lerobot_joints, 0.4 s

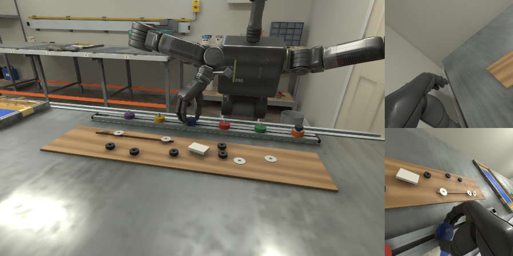R joints 127 41 -109 127 -108 100 -53, 473 -199 34, 0 0 -100, 71 -71 0, 31, tips 15 22 124, 23 68 125, 7 68 126, -10 43 56, -22 42 51. L joints 136 60 -69 85 86 -106 24, 504 383 333, 0 0 -100, -100 0 0, 96, tips 15 12 123, 21 -106 124, 4 -106 125, -13 -107 122, -28 -104 102. Torso joints 132. Base. Camera 1186 -51 337, -89 -17 -42, -20 98 2
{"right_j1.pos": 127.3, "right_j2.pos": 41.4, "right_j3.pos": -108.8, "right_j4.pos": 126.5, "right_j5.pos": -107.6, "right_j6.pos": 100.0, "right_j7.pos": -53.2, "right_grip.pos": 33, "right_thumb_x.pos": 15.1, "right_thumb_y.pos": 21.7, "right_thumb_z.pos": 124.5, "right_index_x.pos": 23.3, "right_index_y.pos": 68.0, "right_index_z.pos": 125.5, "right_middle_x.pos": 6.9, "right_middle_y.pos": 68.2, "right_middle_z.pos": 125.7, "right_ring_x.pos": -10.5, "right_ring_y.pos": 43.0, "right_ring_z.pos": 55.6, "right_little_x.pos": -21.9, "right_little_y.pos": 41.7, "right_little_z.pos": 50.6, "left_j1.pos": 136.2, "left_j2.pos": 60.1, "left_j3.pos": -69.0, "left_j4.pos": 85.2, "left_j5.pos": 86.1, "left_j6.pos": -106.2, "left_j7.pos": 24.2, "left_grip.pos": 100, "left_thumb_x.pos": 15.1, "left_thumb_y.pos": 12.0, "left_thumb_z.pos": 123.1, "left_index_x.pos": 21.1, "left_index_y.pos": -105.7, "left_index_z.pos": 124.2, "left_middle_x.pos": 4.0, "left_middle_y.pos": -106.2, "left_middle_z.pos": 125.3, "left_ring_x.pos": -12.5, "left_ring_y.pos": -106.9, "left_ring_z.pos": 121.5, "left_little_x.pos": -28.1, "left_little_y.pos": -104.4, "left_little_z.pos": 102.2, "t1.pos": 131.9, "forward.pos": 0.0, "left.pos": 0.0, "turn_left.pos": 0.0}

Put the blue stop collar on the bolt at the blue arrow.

{"right_j1.pos": 126.8, "right_j2.pos": 41.5, "right_j3.pos": -109.1, "right_j4.pos": 126.7, "right_j5.pos": -108.2, "right_j6.pos": 99.7, "right_j7.pos": -52.9, "right_grip.pos": 17, "right_thumb_x.pos": 16.0, "right_thumb_y.pos": 33.2, "right_thumb_z.pos": 122.5, "right_index_x.pos": 22.4, "right_index_y.pos": 61.3, "right_index_z.pos": 123.8, "right_middle_x.pos": 6.8, "right_middle_y.pos": 63.2, "right_middle_z.pos": 124.3, "right_ring_x.pos": -10.7, "right_ring_y.pos": 43.3, "right_ring_z.pos": 55.2, "right_little_x.pos": -21.2, "right_little_y.pos": 40.8, "right_little_z.pos": 51.1, "left_j1.pos": 136.2, "left_j2.pos": 60.1, "left_j3.pos": -69.0, "left_j4.pos": 85.2, "left_j5.pos": 86.1, "left_j6.pos": -106.2, "left_j7.pos": 24.2, "left_grip.pos": 100, "left_thumb_x.pos": 15.1, "left_thumb_y.pos": 12.0, "left_thumb_z.pos": 123.1, "left_index_x.pos": 21.1, "left_index_y.pos": -105.7, "left_index_z.pos": 124.2, "left_middle_x.pos": 4.0, "left_middle_y.pos": -106.2, "left_middle_z.pos": 125.3, "left_ring_x.pos": -12.5, "left_ring_y.pos": -106.9, "left_ring_z.pos": 121.5, "left_little_x.pos": -28.1, "left_little_y.pos": -104.4, "left_little_z.pos": 102.2, "t1.pos": 131.9, "forward.pos": -0.1, "left.pos": 0.1, "turn_left.pos": 0.0}
